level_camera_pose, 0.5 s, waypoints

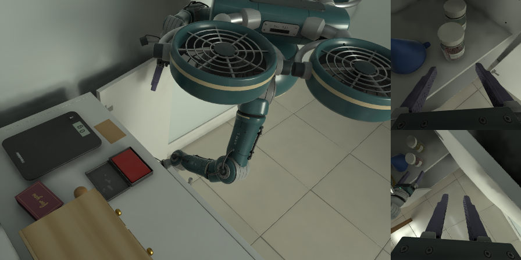R -62 796 979, -24 94 -23, -7 22 97, 31. L -108 1050 684, -70 70 -12, -16 0 99, 80. Camera 1556, 8 72 69, 99 -11 0
R484699495476594477493522597031 L473763421430570488484500599080

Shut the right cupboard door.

R474681501452583472476518595000 L503758423429570488484500599080
